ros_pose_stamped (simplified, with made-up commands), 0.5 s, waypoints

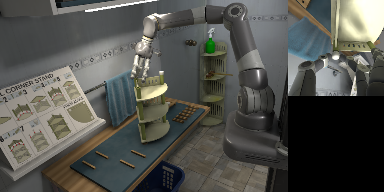R 667 -144 388, 36 23 -91, -51 86 1, 21, tips 0 -24 176, 30 110 168, 0 20 177, -30 110 168. Base. Camera 100 949 802, 40 -82 -42, -91 -40 -9
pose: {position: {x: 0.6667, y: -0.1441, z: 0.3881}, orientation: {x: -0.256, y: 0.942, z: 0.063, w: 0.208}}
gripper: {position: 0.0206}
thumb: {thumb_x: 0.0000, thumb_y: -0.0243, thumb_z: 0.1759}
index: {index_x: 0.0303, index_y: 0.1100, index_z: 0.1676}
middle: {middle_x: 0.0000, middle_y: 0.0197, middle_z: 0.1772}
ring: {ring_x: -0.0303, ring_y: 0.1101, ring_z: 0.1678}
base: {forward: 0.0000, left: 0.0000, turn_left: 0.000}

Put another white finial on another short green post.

pose: {position: {x: 0.6667, y: -0.1441, z: 0.3841}, orientation: {x: -0.257, y: 0.942, z: 0.057, w: 0.210}}
gripper: {position: 0.0055}
thumb: {thumb_x: 0.0000, thumb_y: -0.0215, thumb_z: 0.1753}
index: {index_x: 0.0303, index_y: 0.1101, index_z: 0.1675}
middle: {middle_x: 0.0000, middle_y: 0.0171, middle_z: 0.1762}
ring: {ring_x: -0.0303, ring_y: 0.1102, ring_z: 0.1677}
